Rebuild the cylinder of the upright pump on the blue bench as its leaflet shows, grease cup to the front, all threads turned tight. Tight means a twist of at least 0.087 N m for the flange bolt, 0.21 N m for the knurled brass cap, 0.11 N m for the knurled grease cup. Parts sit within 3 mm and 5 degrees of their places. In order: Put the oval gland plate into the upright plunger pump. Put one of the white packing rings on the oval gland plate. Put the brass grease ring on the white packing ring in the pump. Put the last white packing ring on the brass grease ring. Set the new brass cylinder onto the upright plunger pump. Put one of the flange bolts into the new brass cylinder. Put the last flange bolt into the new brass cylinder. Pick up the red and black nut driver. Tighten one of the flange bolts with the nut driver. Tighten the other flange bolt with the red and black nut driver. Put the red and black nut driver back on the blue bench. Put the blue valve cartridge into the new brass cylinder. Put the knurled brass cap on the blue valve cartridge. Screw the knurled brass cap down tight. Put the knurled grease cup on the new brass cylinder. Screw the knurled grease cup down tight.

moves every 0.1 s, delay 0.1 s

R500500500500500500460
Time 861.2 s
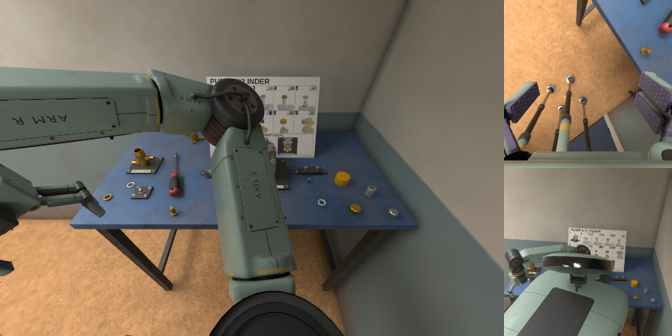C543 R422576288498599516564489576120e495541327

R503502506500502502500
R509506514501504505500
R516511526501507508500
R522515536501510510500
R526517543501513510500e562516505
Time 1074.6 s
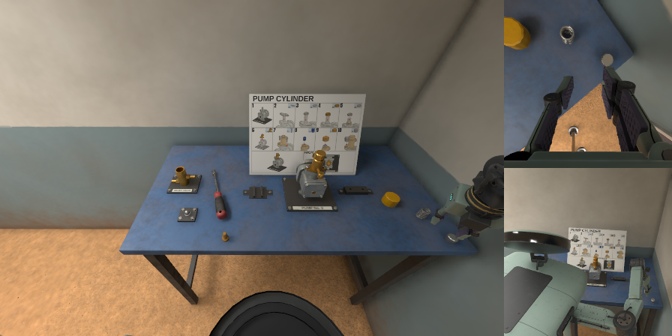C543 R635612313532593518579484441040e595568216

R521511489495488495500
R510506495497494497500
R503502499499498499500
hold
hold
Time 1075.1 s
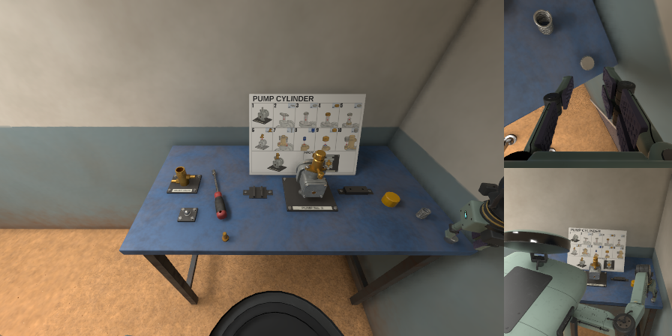C543 R643616309534592517586476456040e594570214

R502501502494491501500
R504503504488480503500
R505505506486474504500
R506505506486472504500
R506504506486471505500
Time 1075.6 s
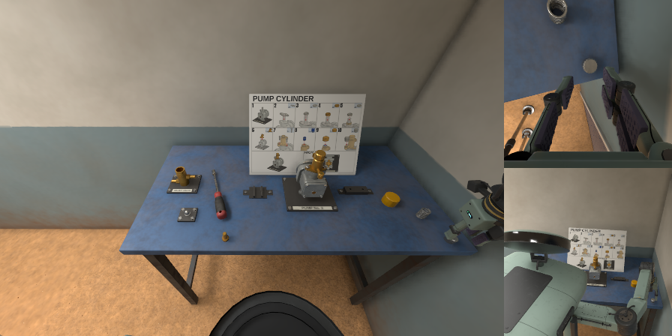C543 R645618311526596510596475489040e596568220

R506504506486471506500
R506505506487470507500
R506506506489470508500
R505510505490471508500
R505514505491474507500
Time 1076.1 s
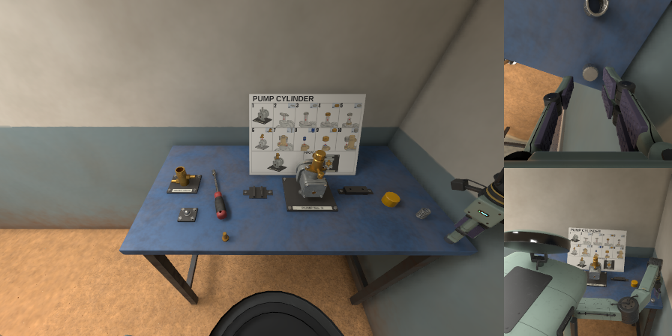C543 R648621314511599497588492547040e599566235

R503516503495485504500
R501516501498494501500
R500509500500499500500
hold
R500500500
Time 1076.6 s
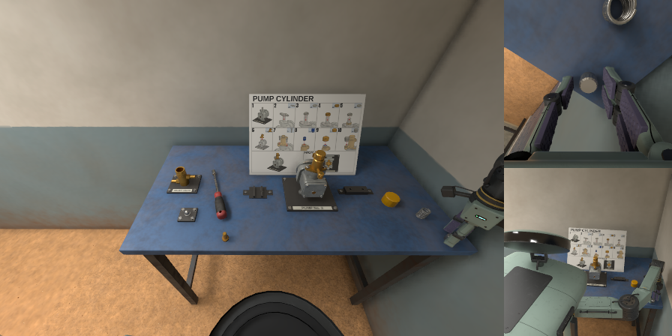C543 R649627315506600492578500563040e600570242

hold
R500500500500500500475
hold
hold
hold
hold
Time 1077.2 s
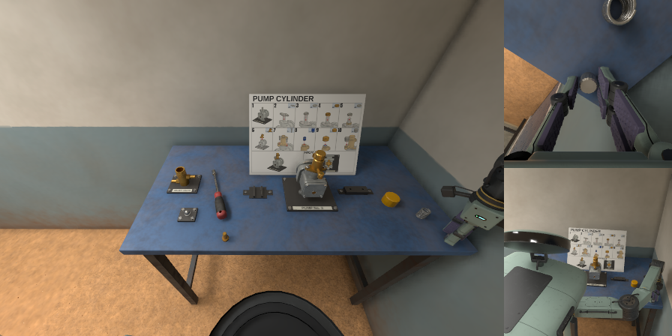C543 R649627315506600492578500563024e600570242

hold
hold
hold
hold
hold
R498490501501500499500
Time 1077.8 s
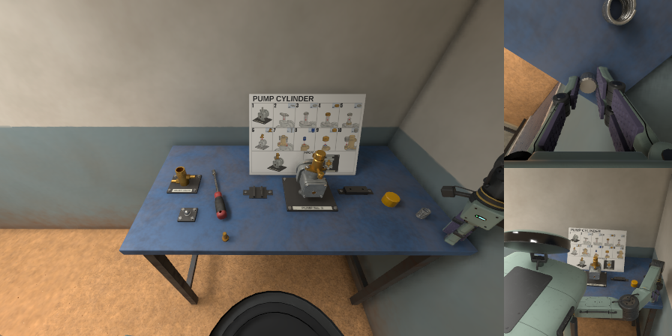C543 R649627315506600492578500563023e600570242

R493479503502501498500e498492493
R479472508507502494500e497492480
R465473513511503491500
R455472516514504490500
R450473518515505491500
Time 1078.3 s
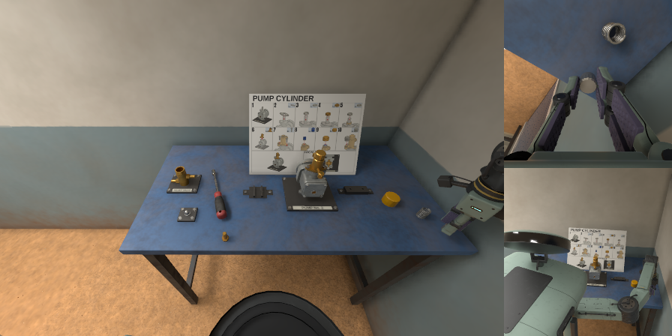C543 R641617319515599502579487560023e599566234

R448473519513505494500
R447473519510505498500
R448474519508505501500
R448474519506505502500
R448474519504505504500
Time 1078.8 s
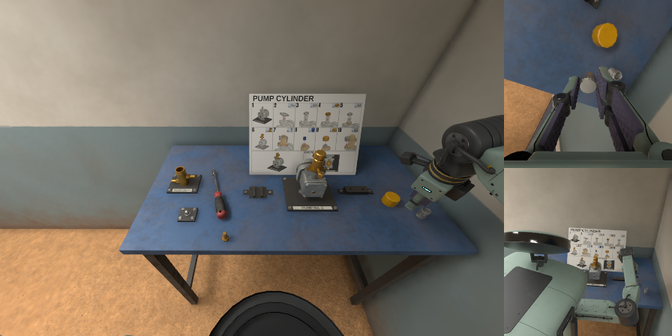C543 R613602328526594521582467547023e596559227

R449474518503505505500
R448475518501505506500
R446476519497506508500
R445478519493506509500
R447481519490506509500
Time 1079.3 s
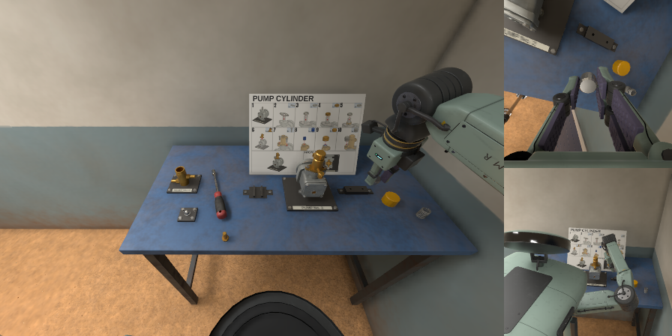C543 R584588338520596521589474537023e595548240

R449483517487506509500
R453486516484506509500
R463490512486505507500
R476495508490503505500
R489497503495501503500
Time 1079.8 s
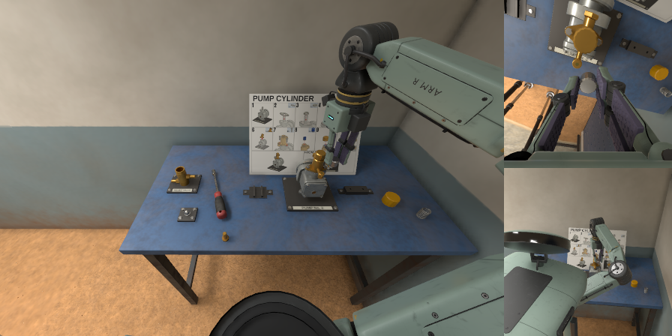C543 R558579346506600495595496531023e587537267

R497499501
hold
hold
R500511500
R500522500
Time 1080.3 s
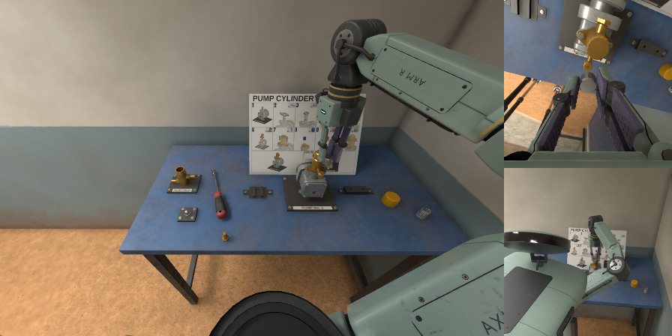C543 R555579347503600491595500530023e586536271

R500523501
R500518501
R500514500
R500509500
R500505500
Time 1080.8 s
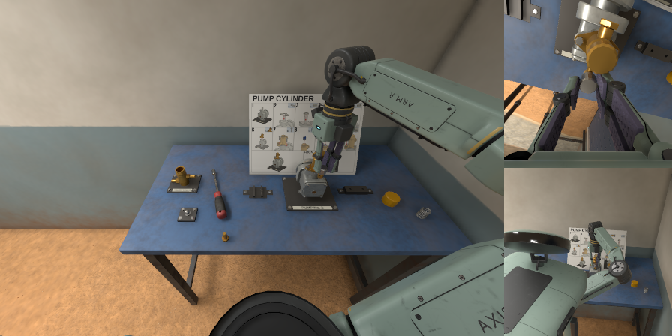C543 R555590348503600491595500530023e588541271

hold
hold
R500502500500500500510
hold
hold
hold
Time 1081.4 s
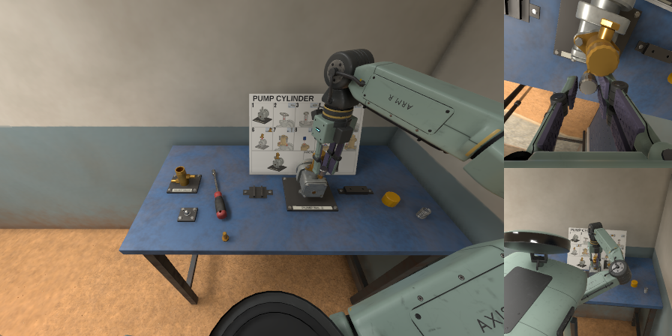C543 R555590348503600491595500530031e589541271

hold
hold
R500499499502498501500
R501499499507494503500
R501500499509494503482
R500500499505497502500
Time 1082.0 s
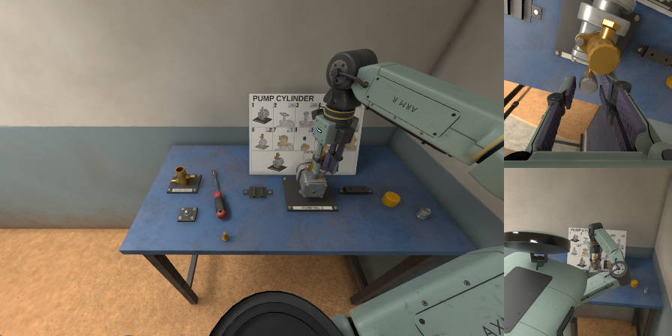C543 R555590347502600495594500534033e590543268

hold
hold
hold
hold
hold
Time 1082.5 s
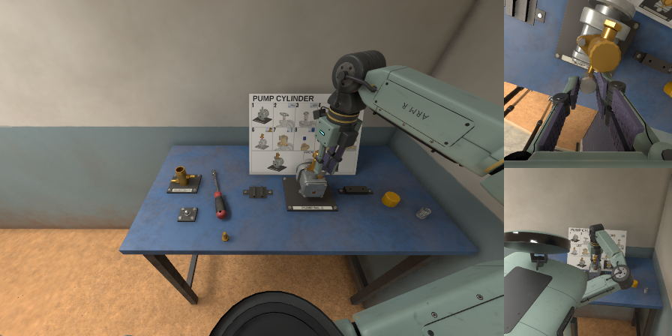C543 R555590347500600500593500537023e591544266

hold
R500500500500512500500
R500501500500533500500e499497499
R500501500500547500490e501501500
R500501500500551500500e501501500
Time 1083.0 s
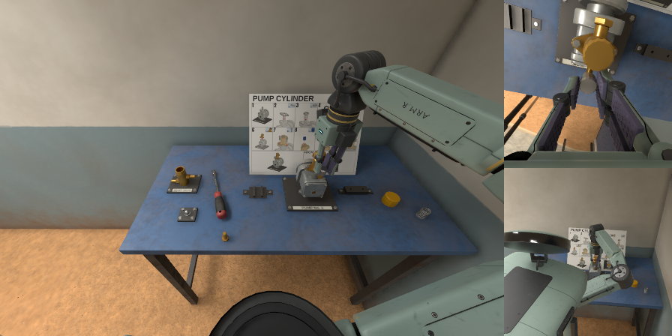C543 R555590347500600500597500523023e591543265

R500501500500553500500e500500500
R500501500500552500500e500500499
R500501500500552501500e500500499
R500501500500552501500e500500499
R500501500500551500500e500500500
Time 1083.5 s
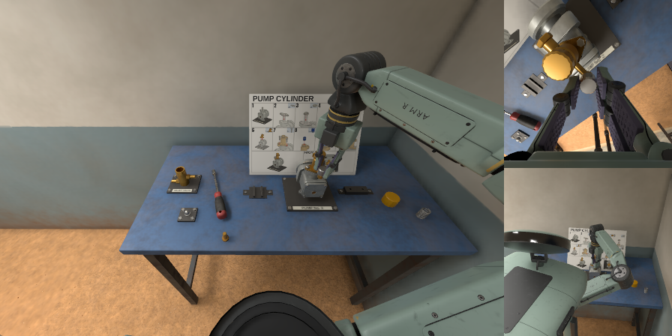C543 R555590347500600500566500425023e591543265

R499501500500552500500e501501500
R499501500500553500500e501501500
R499501500500552500500e500500500
R499501500500552500500e500500500
R499501501500552500500
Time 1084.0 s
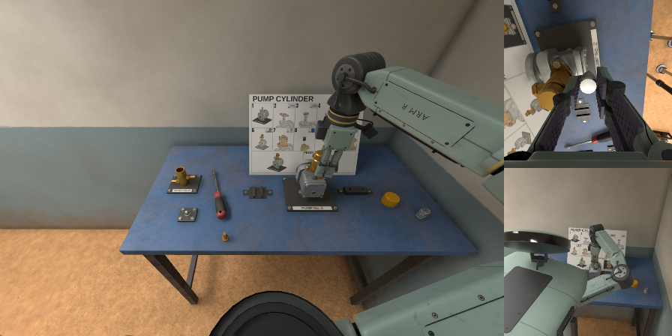C543 R555591347500600500475500403023e591543265

R499501501500539500500
R499501501500520500500
hold
hold
R499500501501499500510
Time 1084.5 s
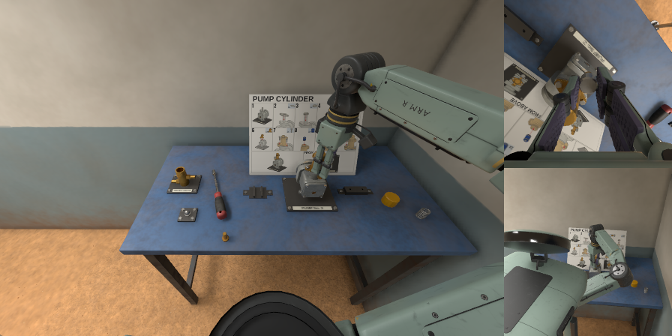C543 R555591347500600500426500432023e589539264

hold
R500500500500500500500
hold
R500499500500496500500
R500493498500478500500e504510502
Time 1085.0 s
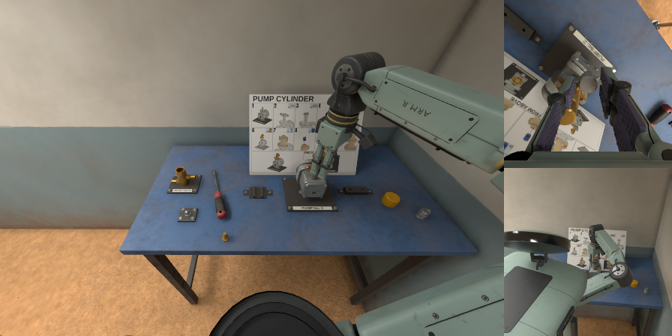C543 R555591347500600500427501432033e589539264

R500487496500459500500e506515504
R500490497500450500500e506517506
R500496499500447500500e506519508
R500500500500448500500e506520509
R500501500500449500500
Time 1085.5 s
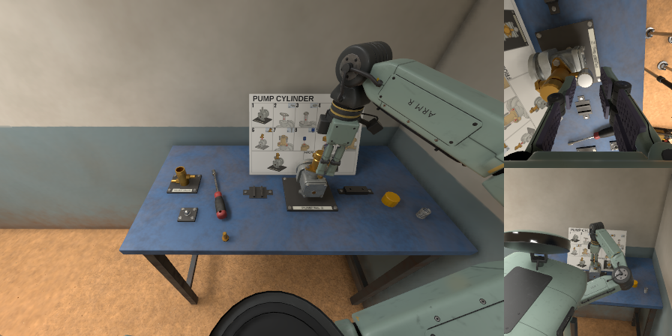C543 R555586346500600501480501402033e592547266

R500501501500448499500e501505504
R500501503500447499500e498497503
R500502503500449500500e498496502
R500504502500449500500e500501502
R500506501500448500500e500501500
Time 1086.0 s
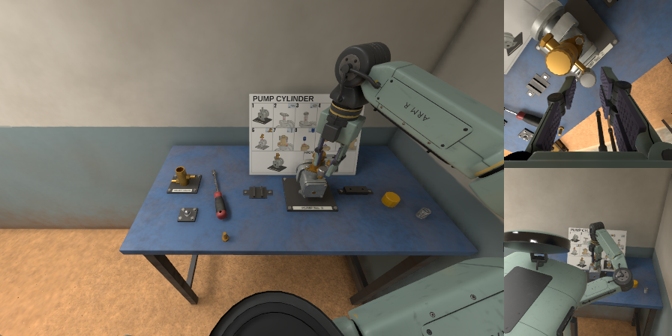C543 R555587347499600500577501436033e593550268

R500508500500449500500e502507501
R500507500500449500500e501502500
R500505500500452500482e501502500
R500502500500469500500e501504501
R500501500
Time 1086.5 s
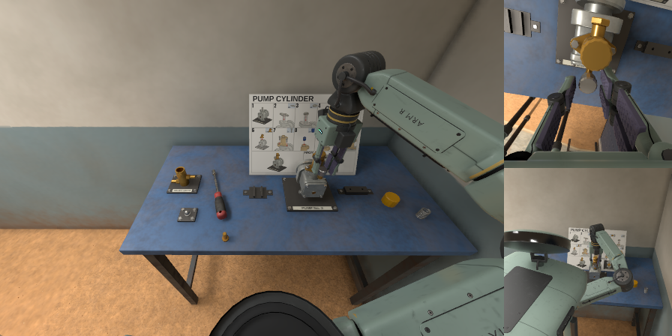C543 R555591347500600500596500527033e594552269

hold
hold
hold
hold
hold
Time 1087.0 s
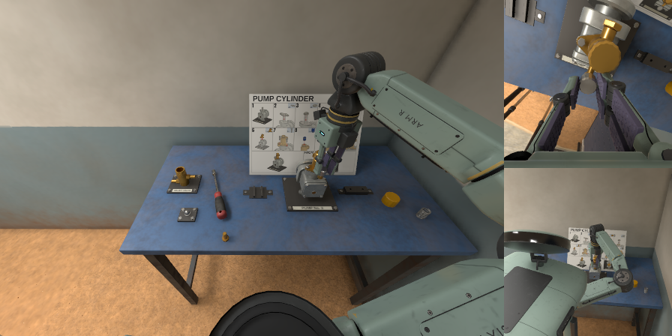C543 R555591347499600500594501535023e594553269

R500500500500503500500
R500500500500522500500
R500500500500542500500
R500500500500550500500
R500500500500552500500
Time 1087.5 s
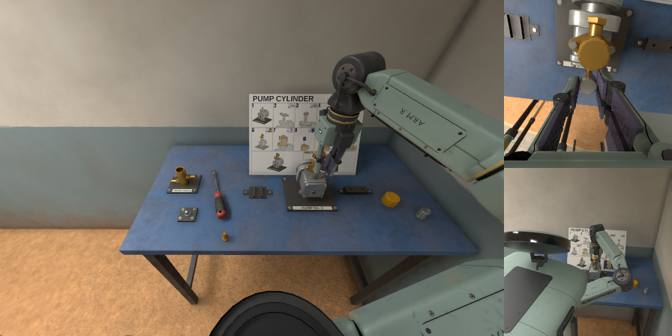C543 R555591347499600500600501504023e593549268

R500500500500552500500e494483494
R500500500500552500500e498495498
R500500500500552500500e499498499
R500500500500551500500e500500501
R499500500500553500500e500499500
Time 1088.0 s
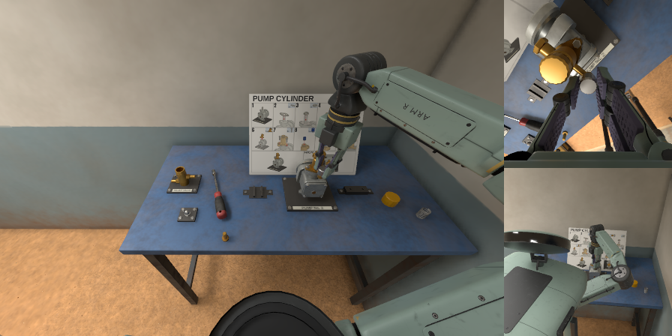C543 R555591347499600500558501419023e591543265

R499500500500552500500e500501501
R499500500500551500500e499499500
R499500500500552500500e500500501
R499500501500552500500
R499500501500547501500
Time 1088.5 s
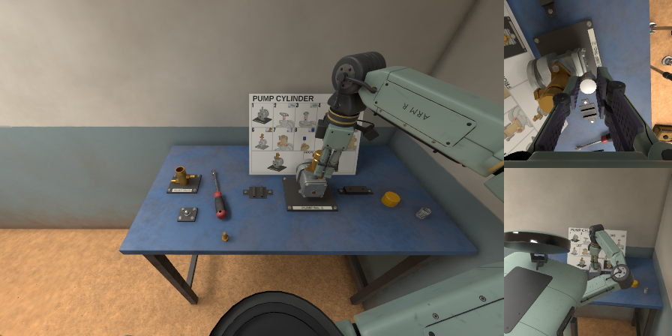C543 R555591347500600501463501407023e591543265

R499500501500530500500e496491497
hold
hold
hold
R499500501500500501510
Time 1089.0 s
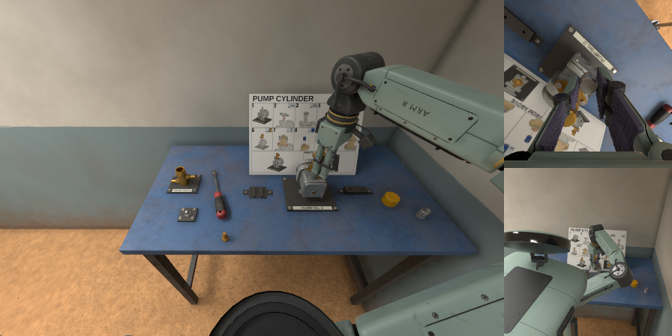C543 R555591347501600500426501433023e589539264

hold
hold
hold
hold
hold
R500496499500488500500
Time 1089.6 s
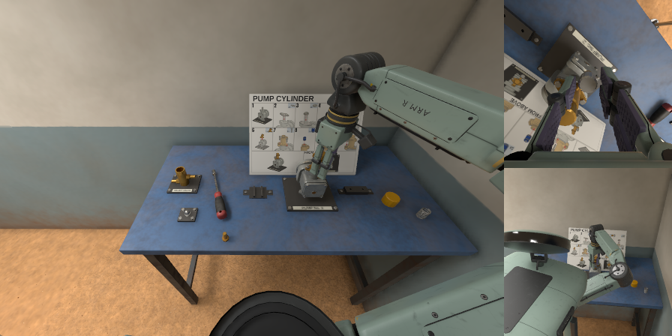C543 R555591347500600500426500433033e589539264

R500488497500467500500
R500487497501452500500
R500494498501448500500
R500500499500449500500
R500501500499449499500e506521510
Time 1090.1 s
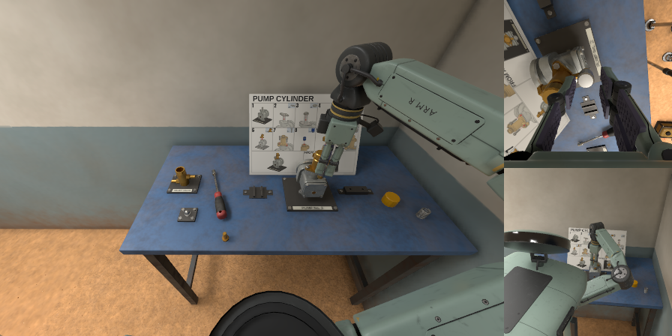C543 R555587346499600501479501402033e592545265

R500500501500447499500e504515508
R500500502500448500500e501505504
R500501502500448500500e499499502
R500503502500448500500e499499502
R500505502500447500500e500500501
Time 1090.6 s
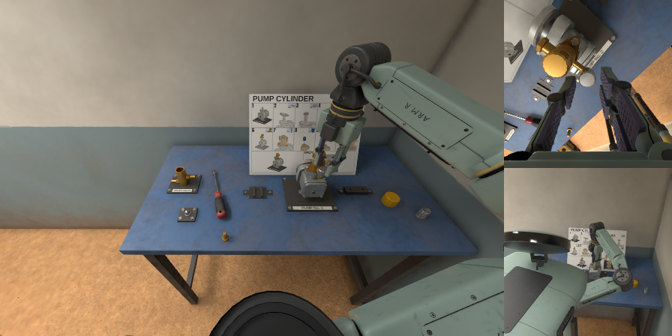C543 R555587347499600500569501428033e593550268

R500507501500448500500e500500500
R500508500500448500500e502507501
R500507500500448500500e501503499
R500504500500460500482e500500500
R500501500500480500500e501501499
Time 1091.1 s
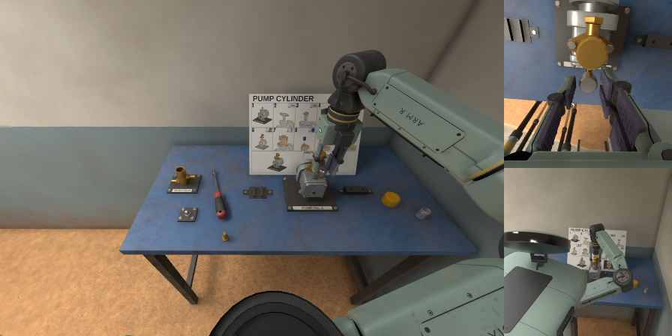C543 R555590347499600500598501518033e593552269

R500500500
hold
hold
hold
hold
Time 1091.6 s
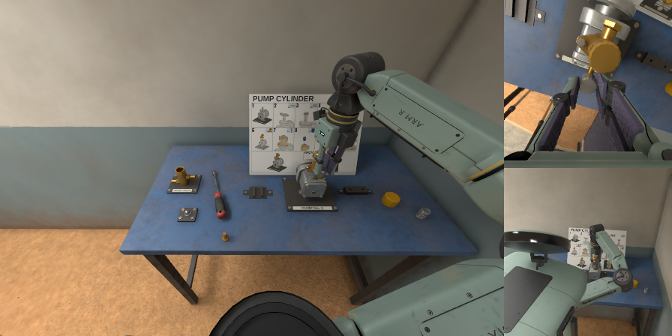C543 R555591347499600500593501536023e594552269

hold
R500500500500512500490
R500500500500533500500
R500500500500547500500
R500500500500552500500
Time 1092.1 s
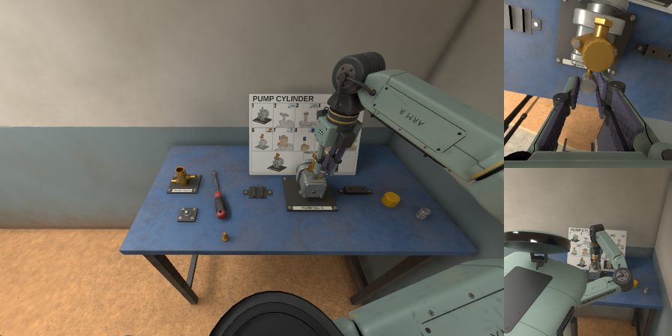C543 R555591347499600500597501522023e593550268

R500500500500552500500
R500500500500551500500e498494498
R500500500500552500500e500499499
R499500500500551500500e501503501
R499500500500552500500e499499500
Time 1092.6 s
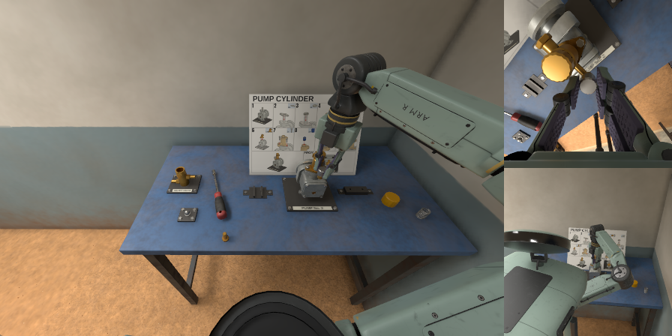C543 R555591347499600500566501425023e591543265

R499500500500553500500e500501501
R499500500500553500500e501503501
R499500500500552501500e501503502
R499500501500551501500
R499500501500552500500
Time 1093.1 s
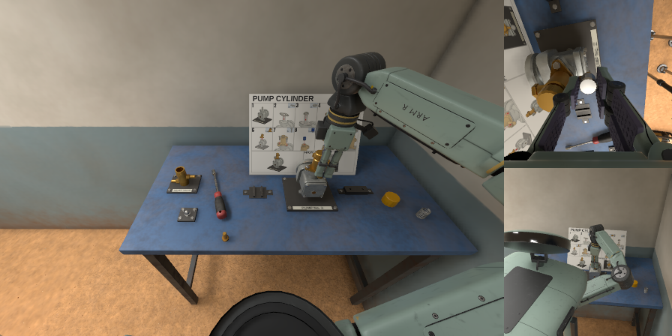C543 R555591347500600501483501401023e591544265

R499500501500540500500e494486496
R499500501500519500500
hold
hold
R499500501500500501510
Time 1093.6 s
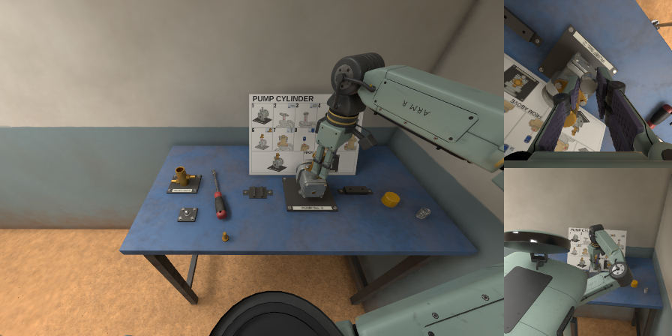C543 R555591347501600500426501433023e589538264

hold
hold
hold
R500499500500496500500
R500493498500478500500
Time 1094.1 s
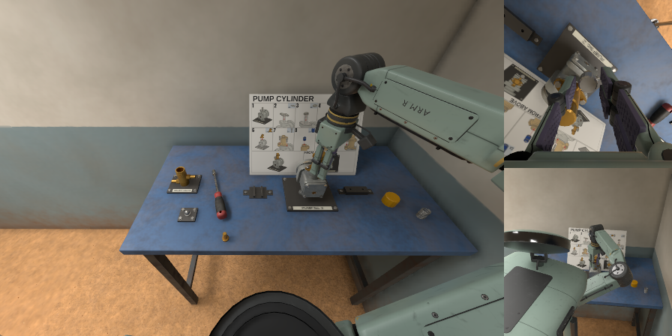C543 R555591347500600500426500433033e589539264

R500487496501458500500
R500489497501449500500
R500496499500448499500
R500500501500448499500e507522510
R500501501500448500500
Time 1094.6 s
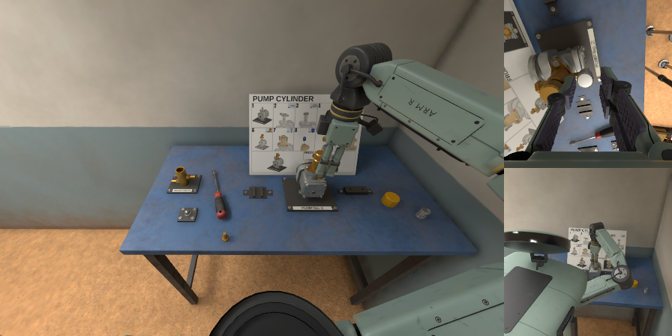C543 R555587346500600501488501401033e592545265

R500501501499448500500e503511506
R500501502499448500500e500503504
R500502502500448500500e499499502
R500504502500448500500e500501501
R500506501500449500500e500500500
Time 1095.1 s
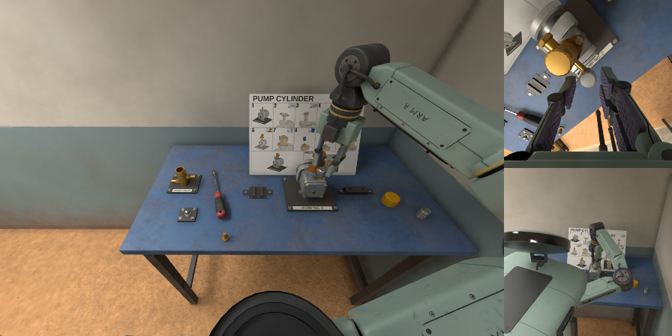C543 R555587347499600500577500436033e593550268

R500508501500448500500e501502499
R500507500501448500500e502506500
R500505500501451500482e501502499
R500502500500470500500e500498498
R500500499500490500500
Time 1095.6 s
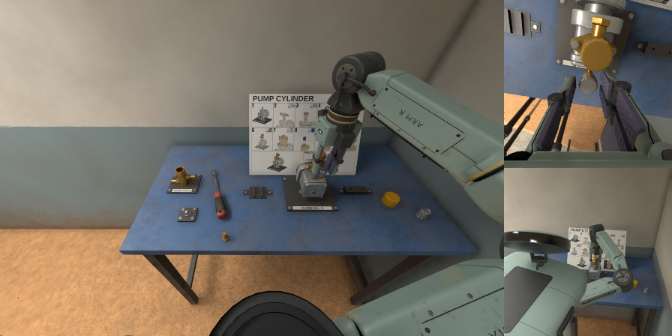C543 R555591347500600500596500527033e594552268

R500500500
hold
hold
hold
hold
